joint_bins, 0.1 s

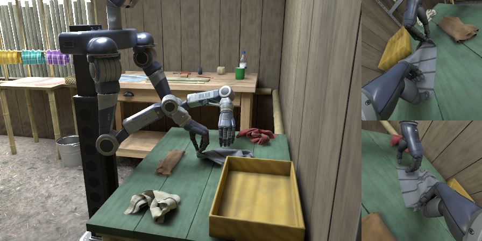R joints 40 3 -54 116 6 -79 -4, 429 -99 63, 3 2 -100, 94 35 3, 0, tips 13 38 125, 18 52 126, 4 51 125, -13 46 122, -28 49 109. L joints 2 32 -10 72 43 -92 -71, 508 59 35, 1 -3 -100, -11 99 -3, 35, tips 15 -22 124, 21 -72 125, 4 -72 125, -13 -73 122, -28 -74 109. Torso joints 570. Base. Camera 684 -1299 580, -26 92 -30, 96 26 -2

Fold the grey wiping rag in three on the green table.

128 128 128 128 128 128 128 0 128 128 128 128 128 128 128 128 128 128 128 128 128 128 128 128 128 128 127 128 129 127 94 128 128 128 128 128 128 128 128 128 128 128 128 128 128 128 128 128 128 128
